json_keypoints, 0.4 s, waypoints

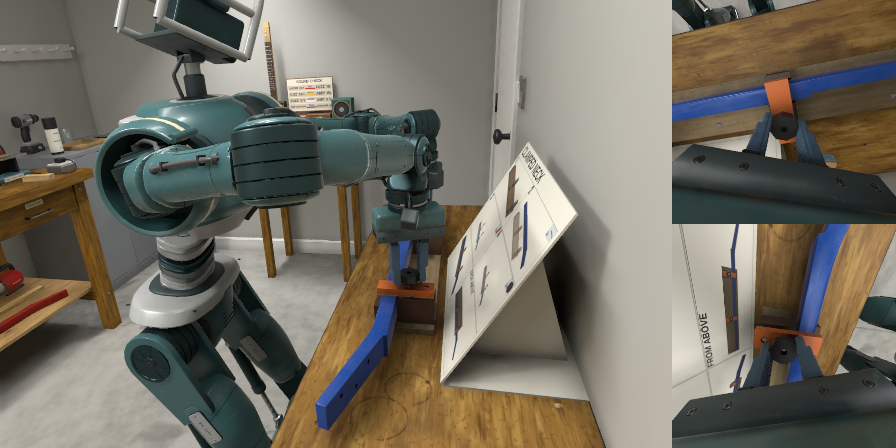R 421 -128 975, 0 1 -100, -96 -29 0, 32. L 442 156 973, 0 0 -100, 47 88 0, 32. Base. Camera 445 -836 1338, -19 92 -35, 98 17 -7
{"right": {"points": [420.6, -128.5, 1094.8, 445.7, -120.1, 974.9, 395.7, -135.2, 974.7]}, "left": {"points": [442.7, 155.9, 1092.6, 454.7, 179.0, 972.5, 430.2, 132.8, 972.6]}, "base": [0.0, 0.0, 0.000]}

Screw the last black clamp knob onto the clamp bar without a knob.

{"right": {"points": [421.7, -127.7, 1092.8, 430.7, -134.3, 972.9, 414.5, -121.8, 972.7]}, "left": {"points": [442.5, 159.3, 1090.5, 452.7, 159.0, 970.5, 432.7, 156.3, 970.5]}}
